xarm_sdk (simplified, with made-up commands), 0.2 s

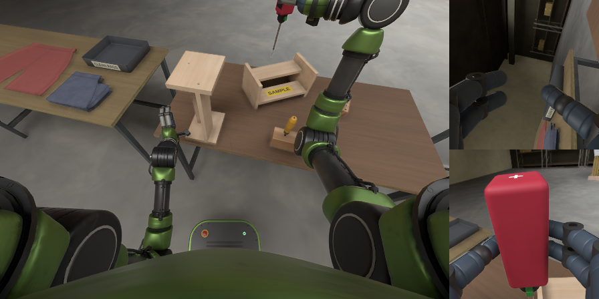R 713 -185 520, 93 35 -14, 36 -93 -1, 35, tips 0 -26 145, 12 26 146, -12 26 146. L 589 242 169, 97 16 20, 21 -4 -98, 34, tips 0 26 145, 12 -25 147, -12 -24 146. Base. Head 0 60. Camera 100 -1 700, 49 0 -87, 0 -100 0
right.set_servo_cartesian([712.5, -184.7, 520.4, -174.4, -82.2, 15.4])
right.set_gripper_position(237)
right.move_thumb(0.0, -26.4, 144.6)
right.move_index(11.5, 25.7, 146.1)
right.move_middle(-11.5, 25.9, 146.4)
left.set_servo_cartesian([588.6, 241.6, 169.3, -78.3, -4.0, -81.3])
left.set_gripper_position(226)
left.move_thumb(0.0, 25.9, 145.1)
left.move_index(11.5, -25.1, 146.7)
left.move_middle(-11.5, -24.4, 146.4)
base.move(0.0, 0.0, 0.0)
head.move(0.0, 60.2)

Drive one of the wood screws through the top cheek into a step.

right.set_servo_cartesian([704.4, -116.9, 550.5, -179.0, -82.4, 27.9])
right.set_gripper_position(135)
right.move_thumb(0.0, 7.1, 130.3)
right.move_index(11.5, -4.8, 132.4)
right.move_middle(-11.5, -5.6, 133.4)
left.set_servo_cartesian([593.7, 227.3, 169.0, -75.7, 8.7, -83.7])
left.set_gripper_position(229)
left.move_thumb(0.0, 26.2, 145.2)
left.move_index(11.5, -25.5, 146.1)
left.move_middle(-11.5, -24.7, 146.5)
head.move(-0.1, 60.2)
